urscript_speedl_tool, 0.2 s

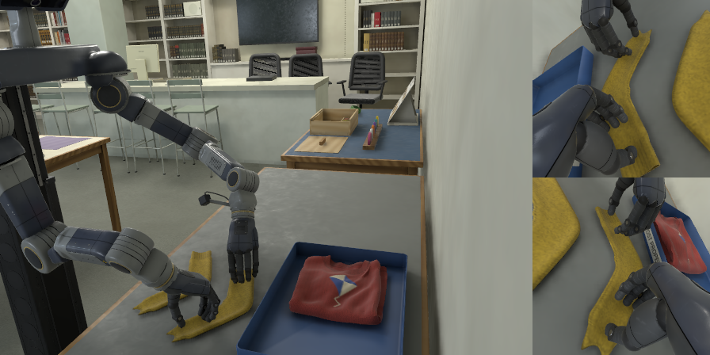R -190 569 758, -1 100 0, 79 1 62, 34, tips 15 22 125, 21 71 125, 4 71 125, -13 72 122, -27 74 109. L -100 570 926, 0 100 0, 3 0 100, 34, tips 15 -22 124, 21 -71 126, 4 -72 125, -12 -72 121, -28 -73 109. Base. Camera 599, -2 32 95, 100 5 0

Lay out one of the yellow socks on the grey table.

speedl(in_tool([0.001, 0.000, 0.021, 0.00, 0.00, 0.00]), a=5) # right
rq_move(166) # right
set_thumb([0.000, 0.000, 0.000]) # right
set_index([0.000, 0.000, 0.000]) # right
set_middle([0.000, 0.000, 0.000]) # right
set_ring([0.000, 0.000, 0.000]) # right
set_little([0.000, 0.000, 0.000]) # right
speedl(in_tool([0.000, 0.003, 0.019, 0.00, 0.00, 0.00]), a=5) # left
rq_move(164) # left
set_thumb([0.000, 0.000, 0.000]) # left
set_index([0.000, 0.000, 0.000]) # left
set_middle([0.000, 0.000, 0.000]) # left
set_ring([0.000, 0.000, 0.000]) # left
set_little([0.000, 0.000, 0.000]) # left
set_base([0.000, 0.000, 0.00])
